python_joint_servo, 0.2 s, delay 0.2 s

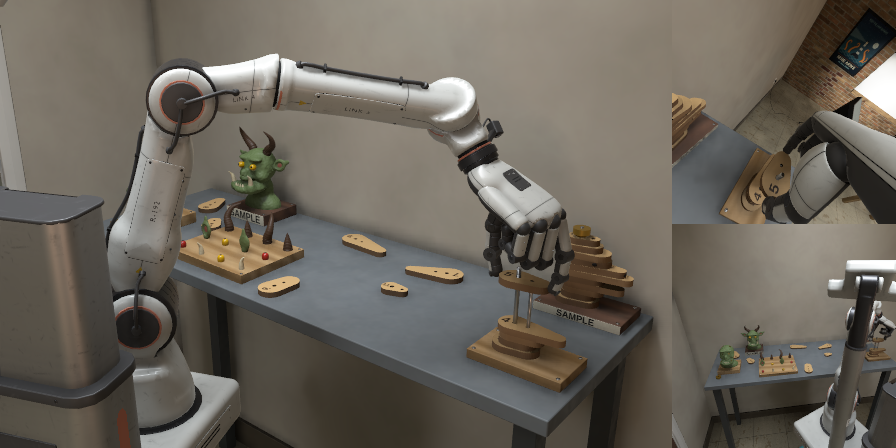R joints 62 9 92 -50 66 47, 274 -586 1018, 6 -2 -100, -40 -92 0, 56, tips 21 13 177, 21 117 178, 9 64 91, -15 60 82, -31 58 74. Torso joints 384. Base. Camera -864 -646 1513, 89 30 -35, 31 -95 -1
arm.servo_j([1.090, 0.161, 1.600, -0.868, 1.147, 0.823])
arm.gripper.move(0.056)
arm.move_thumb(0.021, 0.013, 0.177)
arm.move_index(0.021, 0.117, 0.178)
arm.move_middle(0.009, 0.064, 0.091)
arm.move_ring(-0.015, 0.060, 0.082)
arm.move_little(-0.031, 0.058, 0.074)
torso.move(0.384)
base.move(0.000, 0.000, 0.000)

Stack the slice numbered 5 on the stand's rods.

arm.servo_j([1.144, 0.105, 1.805, -0.749, 0.830, 1.007])
arm.gripper.move(0.041)
arm.move_thumb(0.022, 0.019, 0.177)
arm.move_index(0.021, 0.111, 0.178)
arm.move_middle(0.009, 0.063, 0.091)
arm.move_ring(-0.015, 0.059, 0.082)
arm.move_little(-0.030, 0.058, 0.075)
